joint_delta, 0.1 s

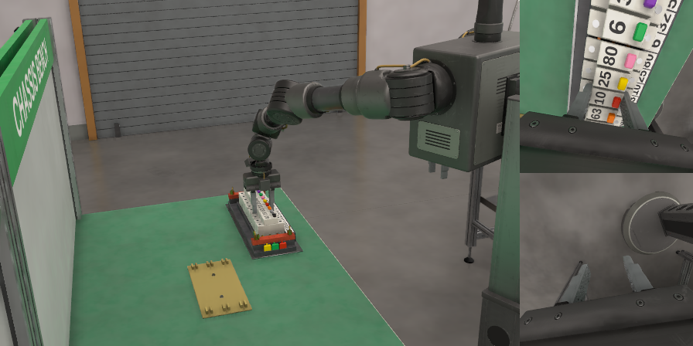R joints 89 38 -121 133 -67 -21 108, 351 -260 157, 0 0 -100, -95 30 0, 54. L joints 81 9 -128 44 -55 20 -71, 649 238 85, 0 0 -100, -42 -91 0, 44. Torso joints 932. Base. Camera -793 1352 895, 74 -57 -35, -62 -78 -4

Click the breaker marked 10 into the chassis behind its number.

R499500500500500499500500 L502500500501499501500515 B500500500
